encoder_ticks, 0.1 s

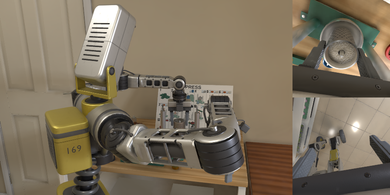R joints 132 69 -122 128 -74 88 -121, 329 -270 214, 0 0 -100, -7 -100 0, 110. L joints 91 43 -94 78 91 -88 -85, 528 265 139, 0 1 -100, 86 -51 0, 61. Torso joints 461. Base. Camera -223 -931 720, 41 86 -30, 90 -44 -3
3553,2834,658,3507,1205,3045,671,110,3089,2540,980,2939,3085,1051,1075,61,461,0,0,2048

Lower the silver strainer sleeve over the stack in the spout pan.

3553,2835,659,3507,1206,3046,671,110,3088,2541,979,2941,3085,1053,1076,75,461,0,0,2048
